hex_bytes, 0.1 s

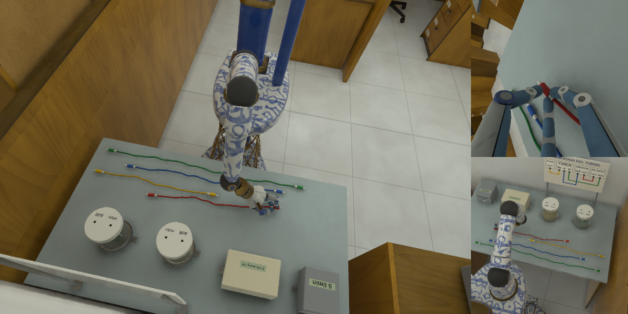R 221 1063 419, 72 69 -9, -69 72 6, 12, tips 0 -21 146, 10 4 147, -9 3 146. Base. Camera 1102, 6 85 52, 100 -7 0

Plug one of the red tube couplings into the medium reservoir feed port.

80E7ED7D5800800800FFF800800800800800800800800800800800800
